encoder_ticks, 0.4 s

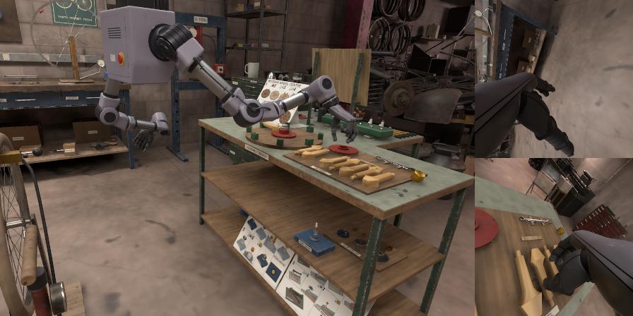R joints 33 30 72 -4 -85 46, 560 -603 924, -6 -3 -100, 49 -87 0, 34, tips 15 23 125, 23 71 126, 5 71 125, -11 40 66, -27 38 60. L joints -20 12 95 -24 -95 69, 188 445 667, -52 1 -85, -22 -97 12, 96, tips 15 12 123, 26 -105 124, 5 -106 125, -16 -106 122, -40 -102 103. Torso joints 433. Base. Camera -527 -1186 1232, 63 70 -33, 75 -66 4
2429,2394,2863,2003,1081,2573,34,15,23,125,23,71,126,5,71,125,-11,40,66,-27,38,60,1822,2185,3126,1773,967,2837,96,15,12,123,26,-105,124,5,-106,125,-16,-106,122,-40,-102,103,433,0,0,2048

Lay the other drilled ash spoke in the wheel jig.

2398,2469,2834,2085,1155,2768,34,15,23,125,23,71,126,5,71,126,-11,40,67,-27,38,59,1822,2185,3126,1772,966,2836,96,15,12,123,26,-105,124,5,-106,125,-16,-106,122,-40,-102,103,433,0,0,2048
